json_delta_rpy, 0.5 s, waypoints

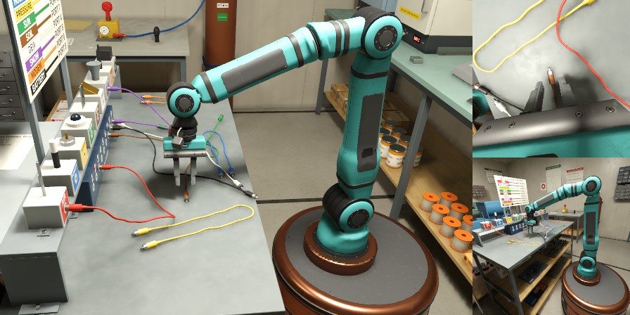R 611 150 860, -1 21 -98, 100 5 0, 31. Base. Camera 594 1147 1521, -10 -86 -51, -99 10 4

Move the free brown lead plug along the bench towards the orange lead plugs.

{"arm": {"position": {"x": -0.6, "y": 1.1, "z": -45.2}, "rotation": {"roll": -1.0, "pitch": 0.3, "yaw": -0.9}}, "base": {"forward": -0.1, "left": 0.0, "turn_left": 0.0}}
